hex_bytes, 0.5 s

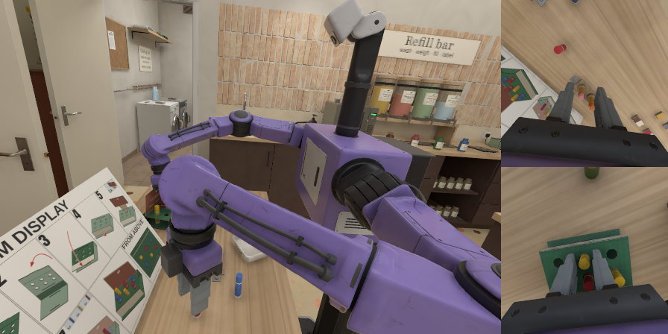R -248 448 742, 24 97 -4, -16 0 -99, 28. L -68 355 293, 0 100 0, 66 0 -75, 35. Base. Camera 512, 3 36 93, 100 -9 0

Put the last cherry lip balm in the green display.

8667DD68D800800800B448AB7138DE7F6723855A0F800800800
